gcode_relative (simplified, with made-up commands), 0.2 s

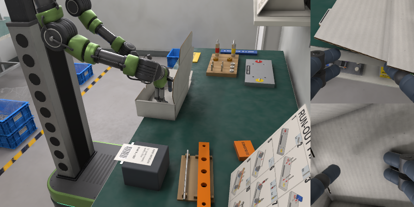R 496 -41 831, 7 36 -93, -18 -91 -37, 54, tips 0 -37 145, 12 35 147, -12 35 147. L 409 169 802, 82 16 -56, 13 -99 -9, 54, tips 0 36 146, 12 -35 147, -12 -35 147. Base. Camera 800 -1049 1417, -29 81 -51, 95 30 -7

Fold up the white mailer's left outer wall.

T1 G91 G1 X0.0 Y0.0 Z0.0 A0.0 B0.0 C0.0 S66.1
T1 M100 (index) 0.0 1.0 -0.7
T1 M100 (middle) 0.0 1.3 -0.8
T2 G91 G1 X4.8 Y0.2 Z6.3 A3.1 B1.8 C-6.8 S54.6
